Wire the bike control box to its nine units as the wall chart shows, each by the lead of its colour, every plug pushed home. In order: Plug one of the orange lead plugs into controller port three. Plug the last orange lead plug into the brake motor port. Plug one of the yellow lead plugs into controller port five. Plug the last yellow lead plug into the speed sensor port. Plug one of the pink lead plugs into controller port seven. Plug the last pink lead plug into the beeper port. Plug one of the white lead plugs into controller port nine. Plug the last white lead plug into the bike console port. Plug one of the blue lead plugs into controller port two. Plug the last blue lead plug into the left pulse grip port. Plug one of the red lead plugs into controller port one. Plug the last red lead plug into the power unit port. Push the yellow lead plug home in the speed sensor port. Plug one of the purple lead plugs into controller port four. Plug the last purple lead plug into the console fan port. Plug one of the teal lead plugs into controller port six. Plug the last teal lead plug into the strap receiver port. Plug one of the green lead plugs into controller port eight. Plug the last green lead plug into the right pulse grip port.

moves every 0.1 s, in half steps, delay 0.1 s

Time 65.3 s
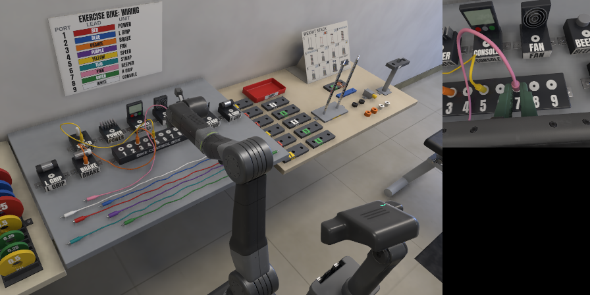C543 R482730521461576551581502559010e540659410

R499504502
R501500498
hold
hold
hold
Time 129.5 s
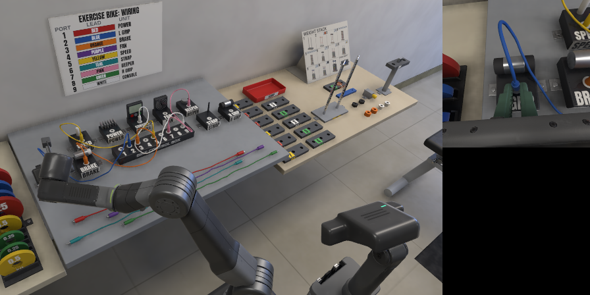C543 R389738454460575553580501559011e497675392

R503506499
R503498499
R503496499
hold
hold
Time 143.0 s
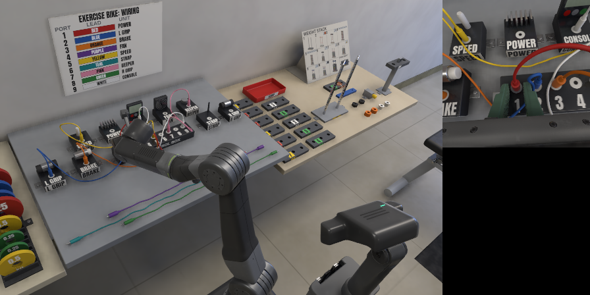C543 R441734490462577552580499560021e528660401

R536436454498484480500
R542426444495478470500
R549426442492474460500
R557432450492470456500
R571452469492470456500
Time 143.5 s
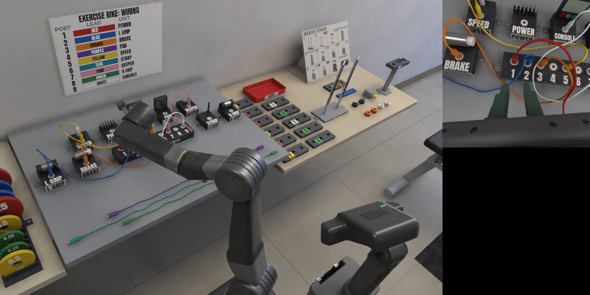C543 R454715476477588541562480576021e538656393

R587478492494470457500
R602502514494470457500
R610516526492470456500
R613520529492470456500
R615520532492470456500
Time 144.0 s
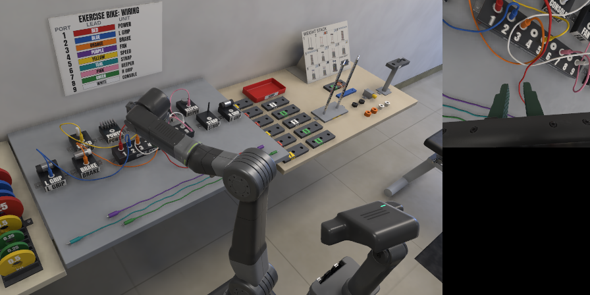C543 R481715480504594533526467591021e542655394

R616520532494470457500
R616520532494472457500
R614518534494472457500
R614518534495470455500
R614520534495470455500
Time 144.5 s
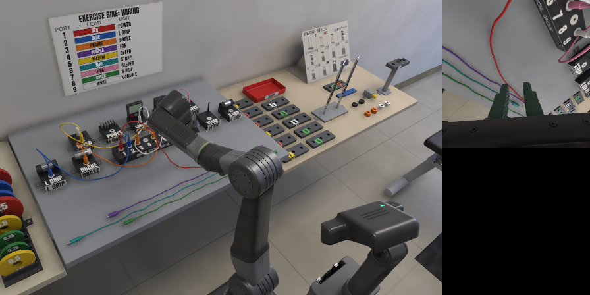C543 R509720488530590532490470595021e545655396

R609522534494470457500
R602530531494472457500
R590542528495472459500
R578552525496472462500
R571554522495474464500
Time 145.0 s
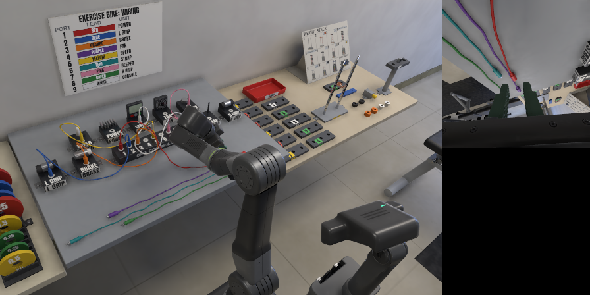C543 R537729497553575539455486588021e547655398

R557548519495480470500
R540534514498486480500
R523520507499490487500
hold
hold
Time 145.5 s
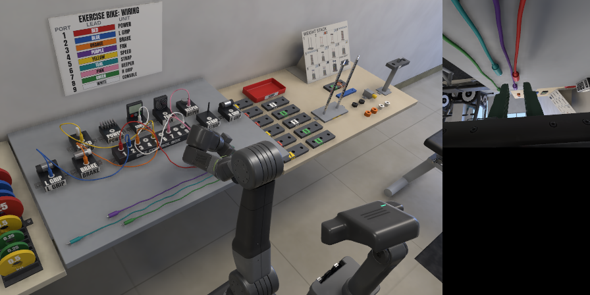C543 R548738501562564545441500581021e546656403

hold
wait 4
R510504506
R524510516
R533518524
R536522528
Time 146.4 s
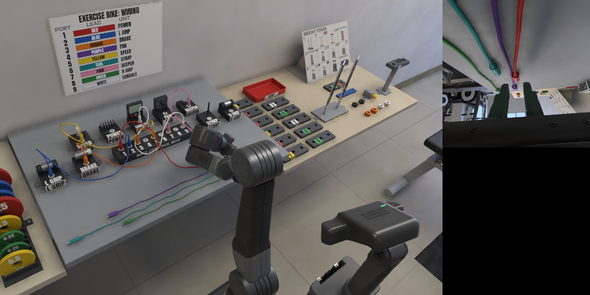C543 R552741504562564545441500581021e547657406

R528522522
R515518515
R502512512
R495506511
R495504507
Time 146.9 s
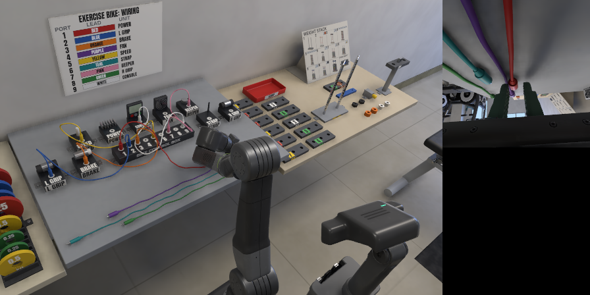C543 R556745509562564545441500581021e546659411

R497504503
hold
R500502500
R501502498500500500478
R501502498
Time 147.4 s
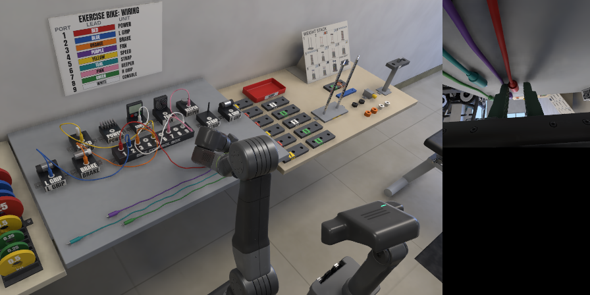C543 R555746510562564545441500581021e545659412

hold
hold
hold
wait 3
R498496499501502503500
R495486502501504507500
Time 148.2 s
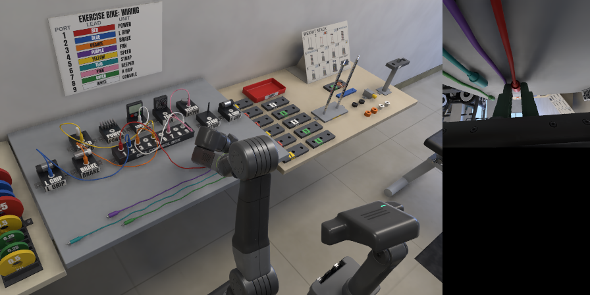C543 R555746510562564545441500581013e545659412

R484472507502510516500
R474462511503518525500
R463458515505524535500
R458456519506528539500
R454454522505530541500
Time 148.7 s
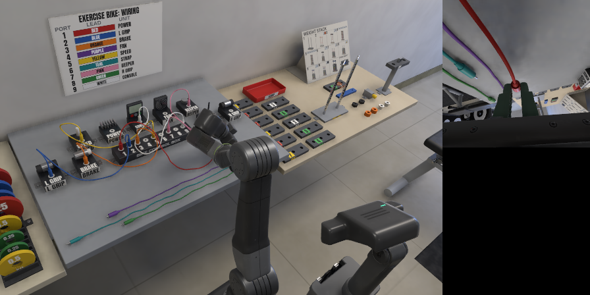C543 R547736514551578537459483590013e545659411

R452454522505530541500
R451452519507530542500
R447450513507530542500
R436442498506528539500
R423436482505526535500
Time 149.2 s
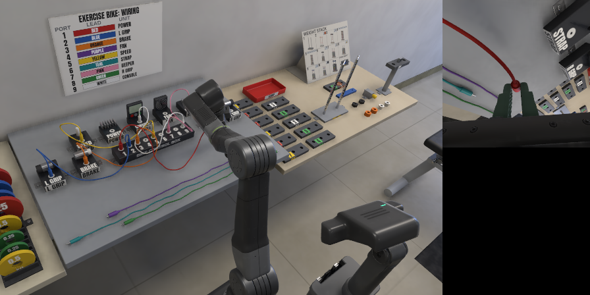C543 R532722518527591530496470595013e544660413

R410432467504524532500
R400432464504522532500
R392444469504522532500
R386460477504522532500
R378478487504522532500
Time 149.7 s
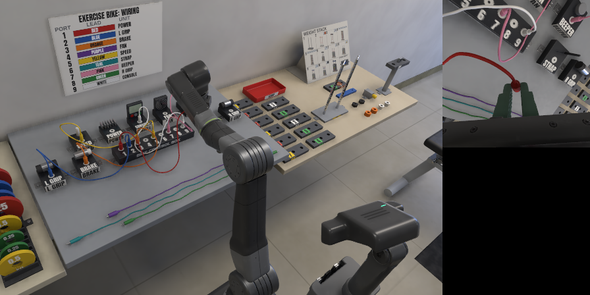C543 R503706510505595531527469591013e540659409

R373488493503522534500
R370492495503522534500
R370492496506522533500
R371496499506522533500
R374504502505524535500
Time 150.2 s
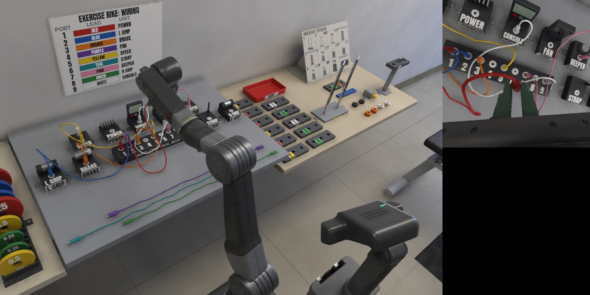C543 R471704508485592535552477582013e531662412

R375518509505524535500
R379532515506522533500
R383544521506522533500
R393552523505522530500
R421570524505518526500
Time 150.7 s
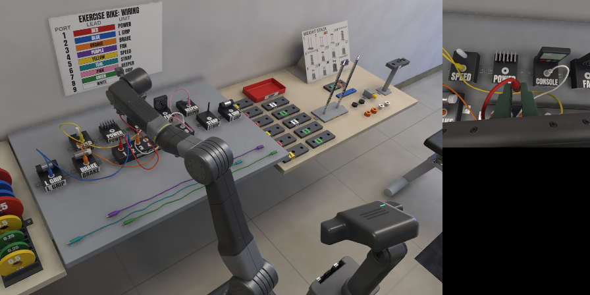C543 R434713513466583545575495566013e515671417

R449584525506514522500
R472580521504510517500
R487568516503504510500
R498544510
R502522505
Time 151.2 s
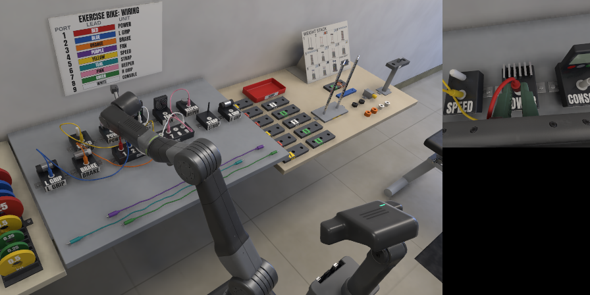C543 R426731517459577550580504560013e511674419

R502508501500502500500
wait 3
R502498501
hold
R503504499
R503508499
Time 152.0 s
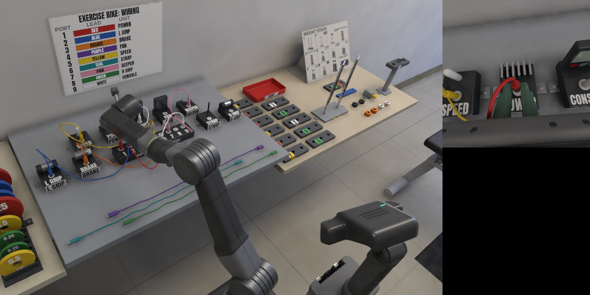C543 R426733518460577550581504559013e510675420

R502512501
R504514500
R503514499
R503512499
R503510499
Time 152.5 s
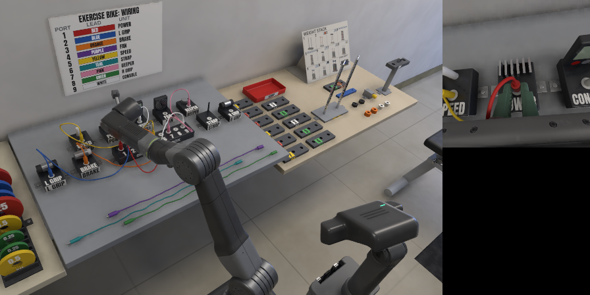C543 R426736518459576550581504559013e510675420

R503510499
hold
hold
R503512499
R503516499
R503520499
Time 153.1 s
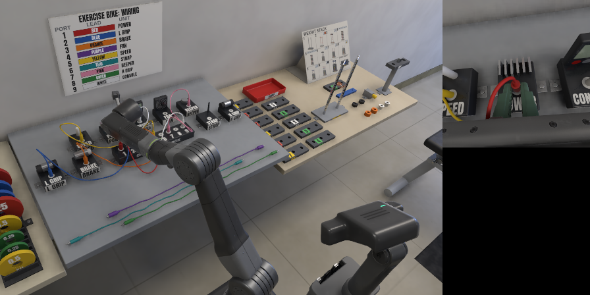C543 R426736518459576551581504559013e510675420

R503524499
R500524500
hold
R503506499
R503498499
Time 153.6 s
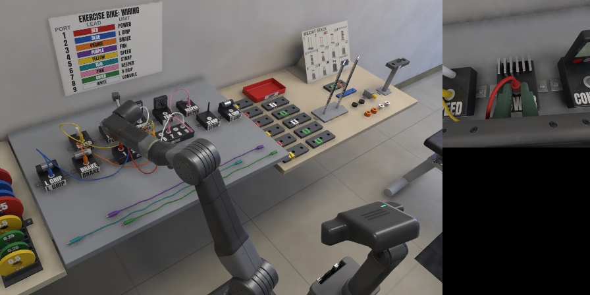C543 R426738518459576551581504559013e510675420

R503496499
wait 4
R504494500
hold
hold
R505494498500500500510
R505494498500500500508
hold
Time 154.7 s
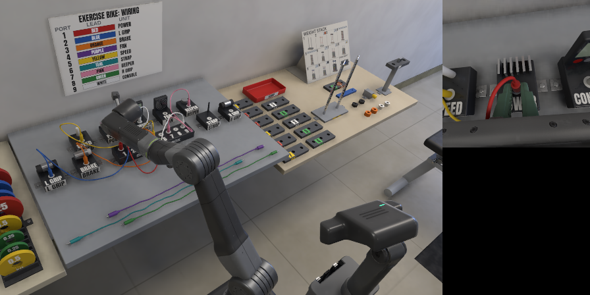C543 R426738518460577550580504559013e510675421

hold
hold
R500500500
R502494496
R506488491
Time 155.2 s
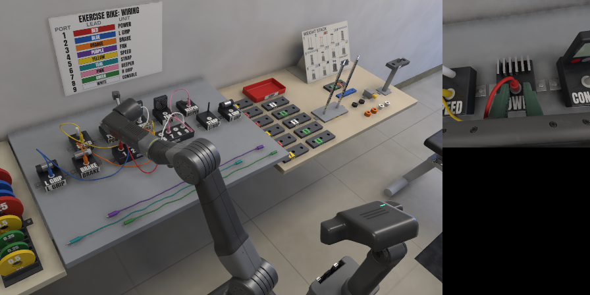C543 R426737518460577550581504559021e510675421

R513472484
R521450474502500501500
R529426466503500499500
R532408463
R518408460501500498500
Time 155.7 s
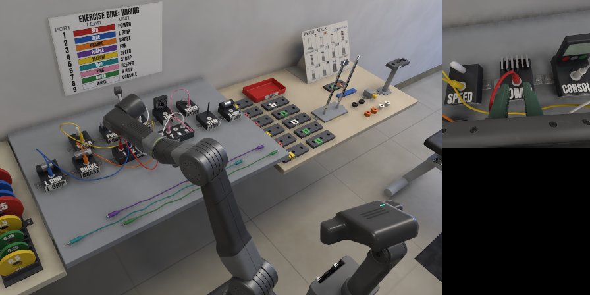C543 R431726513460576551581503559021e516670415

R497420455
R465444453501500498500
R434470449
R413492449501500498500
R410502455503500499500
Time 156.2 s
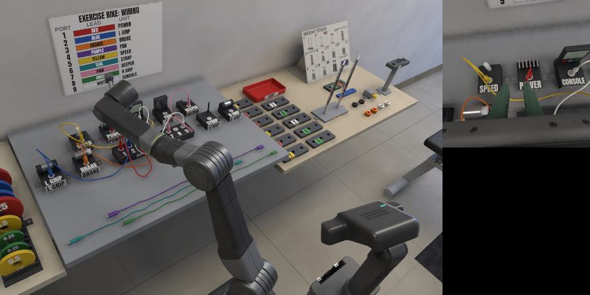C543 R425708500461577551581502559021e516667408

R424518469
R445538491
R465554512
R478564523
R483562526
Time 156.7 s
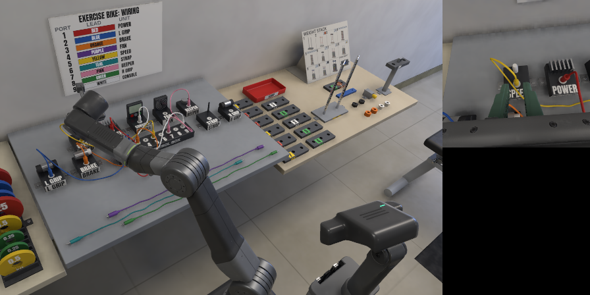C543 R406716495462577552581500559021e502675409

R486550523
R490536520
R491526516
R493518512
R494512509
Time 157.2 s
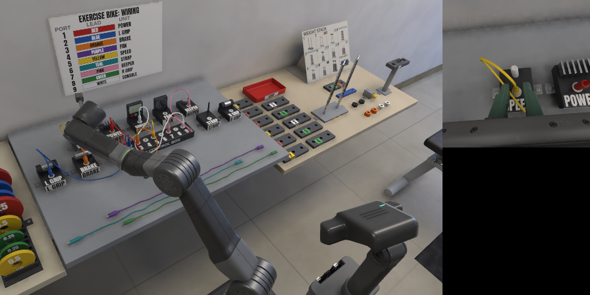C543 R401730501462576552581500559021e496682414

R498506504
hold
hold
hold
R502498501
hold
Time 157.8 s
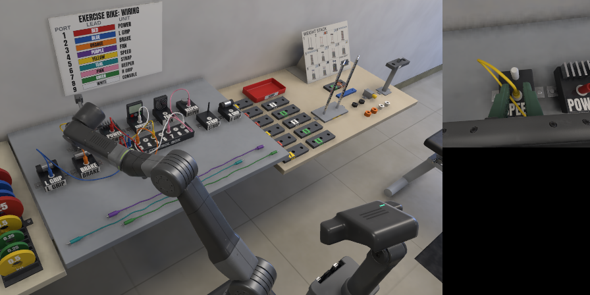C543 R401732502461576552581500559021e496683415

R500498500
R500498500501500498479
hold
hold
hold
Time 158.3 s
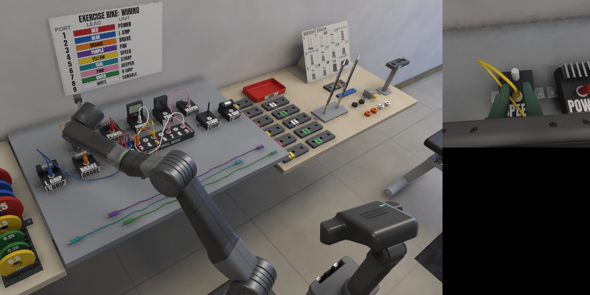C543 R400732502462577552581499559010e495683415

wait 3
R501502498
R501506498
R503512499
R503516499
R503520499
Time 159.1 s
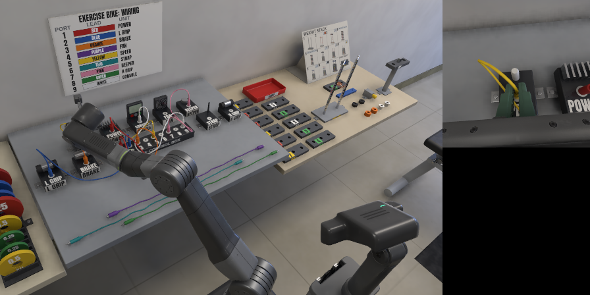C543 R400732502462576553581499559007e495683415

R503526499
R501526498496500498500
R500524500
R502516501
R502506501
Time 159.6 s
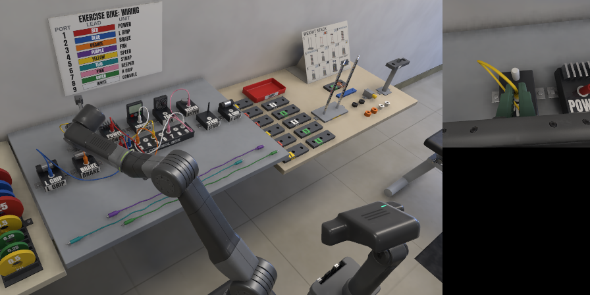C543 R400732502461575553580500559007e496683415

R502504501
hold
R503502499
hold
R503502499500500500512
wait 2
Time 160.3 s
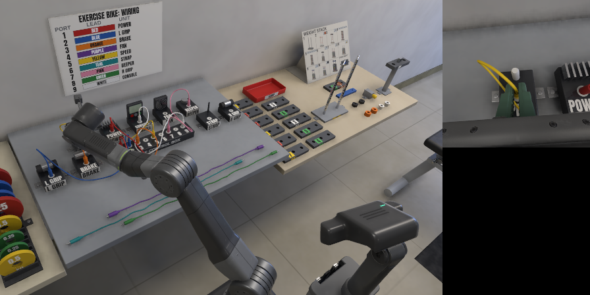C543 R400732502462576552580500559007e495683415

hold
hold
R507490494
R512480487498500499500
R518462477493504501500
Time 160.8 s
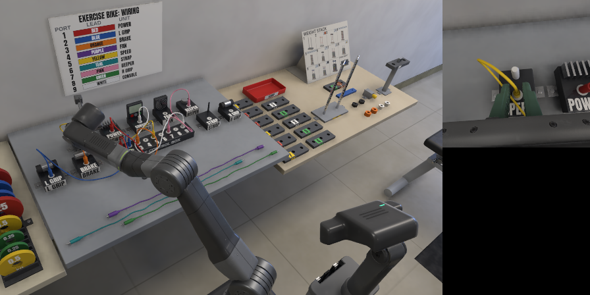C543 R401731501462577552581500559019e496682414

R523448470486512503500
R524436467474520505500
R525432465465524505500
R530440463461526506500
R535452456458528507500
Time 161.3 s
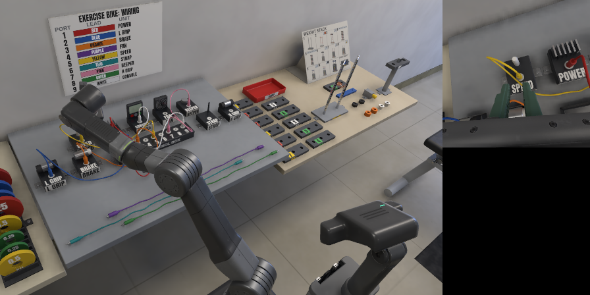C543 R407716493466585540589515544019e499679413

R544478445458530507500
R552500437458530507500
R556512432457530506500
R557520430457530506500
R557522430458530507500
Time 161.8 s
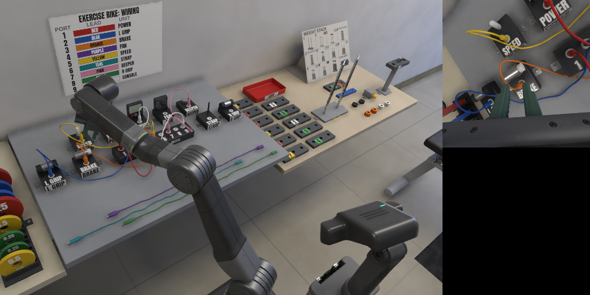C543 R421715474468594510595532504019e511670409

R557520428458528507500
R557518430457528506500
R556518432457530506500
R555518429458530507500
R555518429458528507500
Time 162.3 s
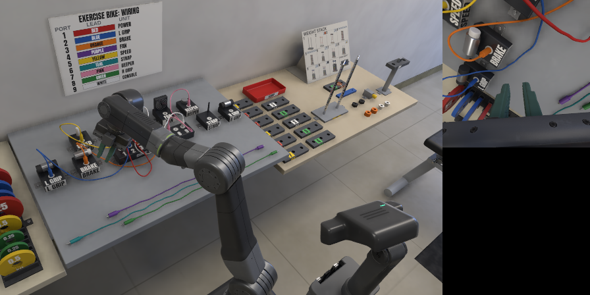C543 R436721455460590483588532464019e528660401

R553522433458528507500
R549528438458530507500
R545536443458530507500
R542544446458528507500
R538548449461526506500
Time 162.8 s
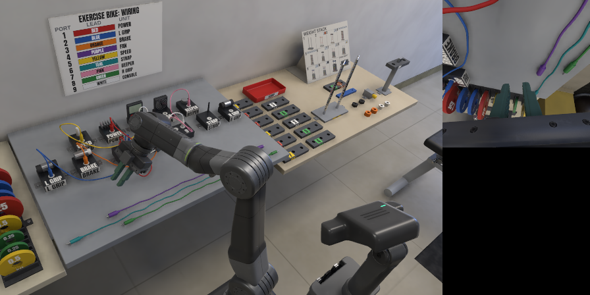C543 R449730438447576462571515431019e542656395

R535546456464524505500
R526534468472518504500
R517522479481512503500
R509510489491506501500
hold
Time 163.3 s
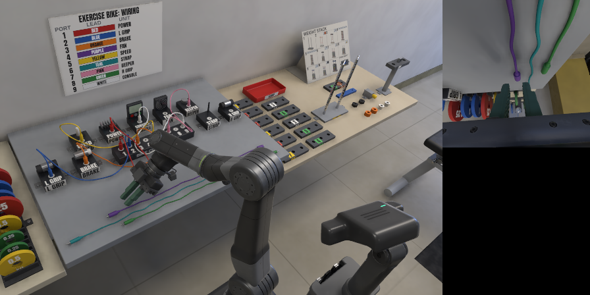C543 R455738430438564455559500419019e545655394

hold
hold
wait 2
R500502500
hold
hold
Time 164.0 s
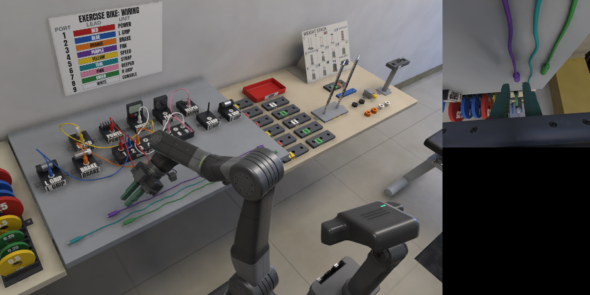C543 R455739430438564455559500419019e545655394

hold
R490504492500500500503
R479510483
R468514474
R463518470500498500500
R472520478
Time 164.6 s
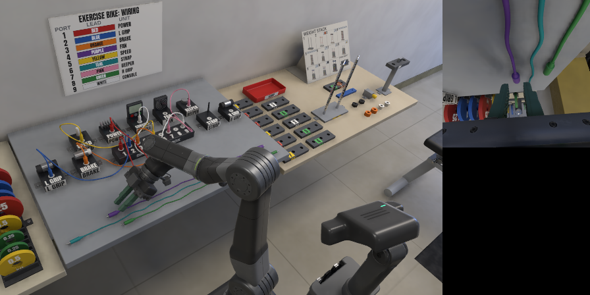C543 R449741426438565455559500419022e543655394

R486518488
R494514493
R499510497
R500506500
R502504501
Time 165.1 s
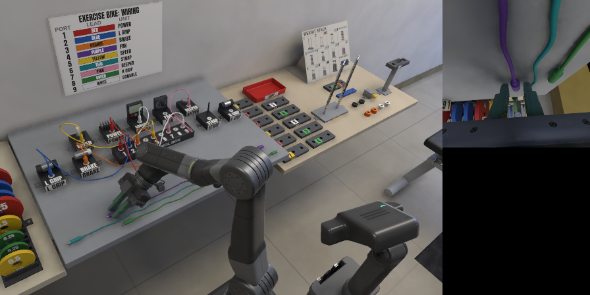C543 R446746423439565454560500420022e539656396

hold
hold
R501498498500500500478
hold
hold
hold
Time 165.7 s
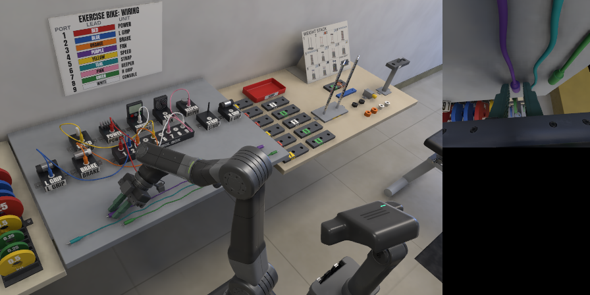C543 R446746423439565454560500420013e539656396

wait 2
R502492501502500501500
R502484505506496500500
R501472513514490497500
R500464522523484496500
R501458529534476497500
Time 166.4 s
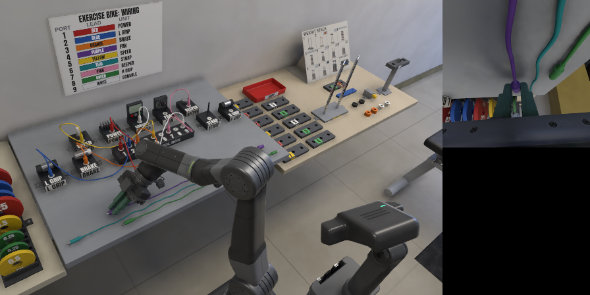C543 R446743425441567456563504422012e540656395

R501456535539472494500
R499456539542470493500
R499456539543470494500
R502454542543470494500
R506454548542472493500
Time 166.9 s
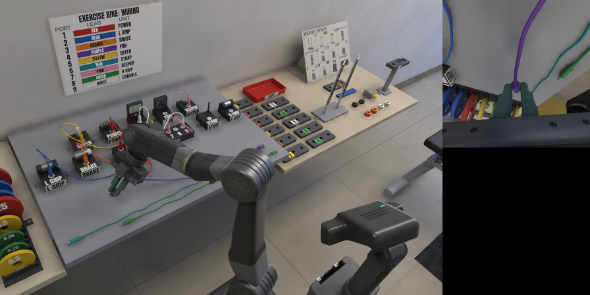C543 R446730436456585473583527450012e540656392

R513458559542472493500
R523460572542470493500
R531460584542470493500
R536462591543472494500
R538462593543472494500
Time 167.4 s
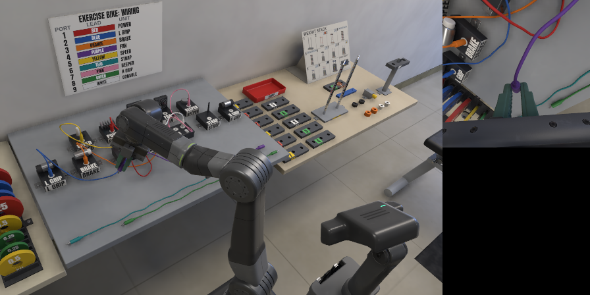C543 R451718455466594498593534489012e540656394

R538460593544470492500
R536460592544470492500
R534464592542472493500
R530484590542472493500
R524512585543470494500
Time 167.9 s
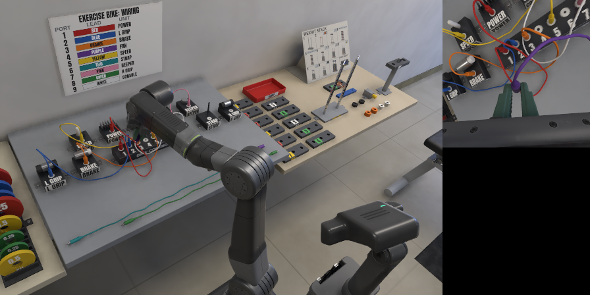C543 R461708481468591527593524528012e540656397

R515548580543472494500
R507576574541474495500
R498582564534476497500
R496574552528480496500
R493558538518488499500
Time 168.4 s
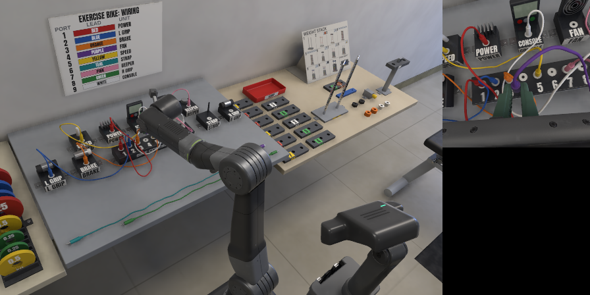C543 R463722500464580548584506555012e539657400

R490540524508496501500
R495524513
R498514506
R499506502
R500500500
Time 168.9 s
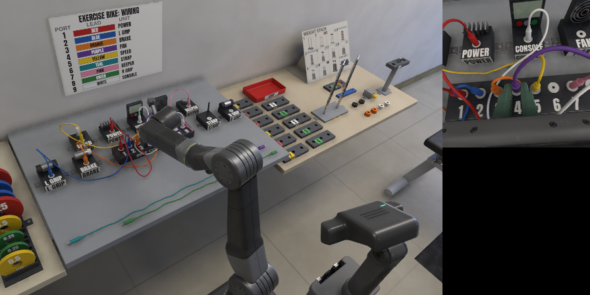C543 R461732507462576552581500559012e534659405

hold
hold
hold
hold
R501504498
